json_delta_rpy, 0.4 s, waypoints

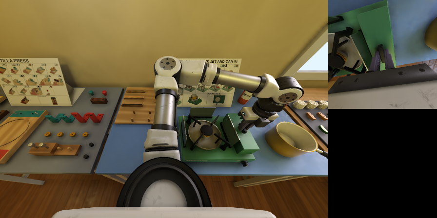R 506 -367 124, 0 -1 -100, -1 -100 1, 13. Base. Head 0 50. Camera 247 0 567, 64 0 -77, 0 -100 0

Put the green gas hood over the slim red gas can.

{"arm": {"position": {"x": -0.2, "y": 0.1, "z": -1.0}, "grip": 0.33}, "base": {"forward": -0.1, "left": 0.0, "turn_left": 0.0}}
